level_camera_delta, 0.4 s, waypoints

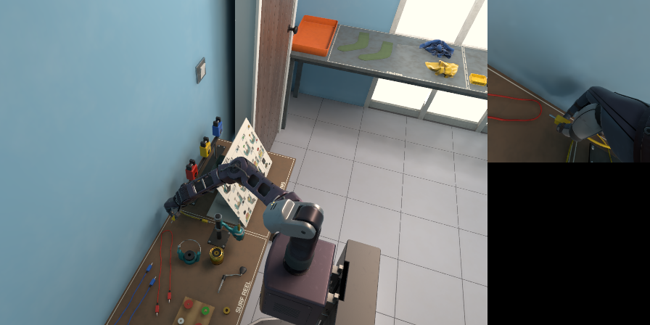R -277 1292 843, 7 99 -9, -88 10 46, 2, tips 15 28 105, 13 48 105, 5 38 53, -8 36 47, -18 35 43. Base. Camera 1373, 1 74 67, 100 -2 0

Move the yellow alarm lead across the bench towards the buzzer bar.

R500537500500500500498t501509498i501491497m500500500r500500500l501499501 B500500500
